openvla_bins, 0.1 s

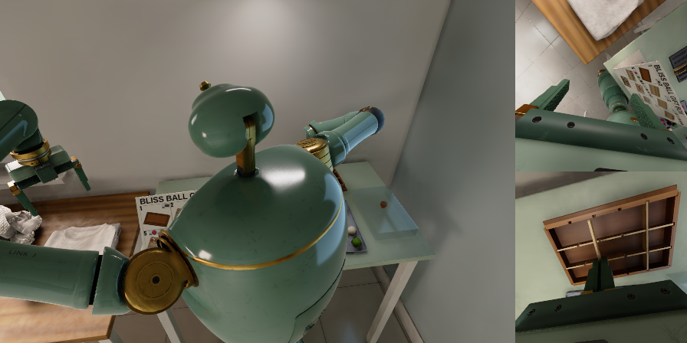R 244 -4 1320, 3 79 61, 99 -11 9, 2. L -487 64 698, 3 79 61, 69 -46 56, 110. Base. Camera 891, -3 -79 -61

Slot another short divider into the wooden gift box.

139 130 133 128 128 128 0 128 128 128 128 128 128 255 128 128 128
